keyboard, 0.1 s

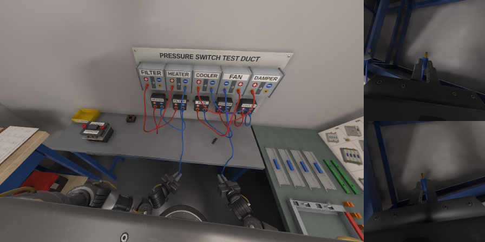R 245 809 240, -17 50 85, -98 -7 -16, 12. L -21 835 262, 53 47 71, -81 4 58, 12. Base. Head 6 49. Camera 1532, 0 75 66, 100 0 0

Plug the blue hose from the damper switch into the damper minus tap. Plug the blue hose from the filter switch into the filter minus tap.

R> r28 s7 k1 e2 j5 x12 L> a1 r30 s6 k3 q2 l4 x12
